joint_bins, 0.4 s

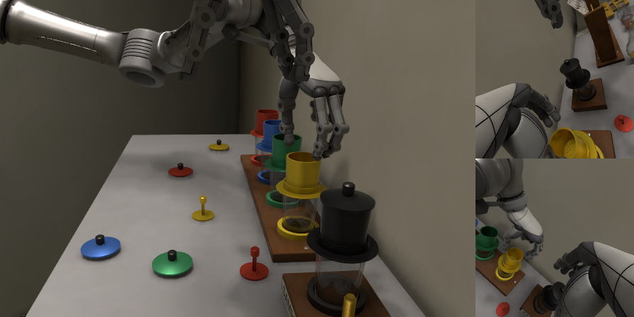R joints 83 55 -54 90 -107 77 -144, 685 -121 296, 0 0 -100, 96 28 0, 104, tips 9 -10 133, 25 112 135, 7 113 135, -11 113 131. L joints 68 25 -41 77 62 -74 3, 780 17 172, 0 0 -100, -65 76 0, 54, tips 13 -15 134, 26 -85 136, 7 -85 136, -11 -43 71. Torso joints 678. Camera 704 -569 344, -4 95 -32, 100 5 2

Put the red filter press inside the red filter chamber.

140 122 119 131 108 155 188 255 128 128 128 128 128 128 128 128 128 128 128 128 117 118 122 161 104 129 161 71 129 120 128 128 135 128 128 135 128 128 128 128 128
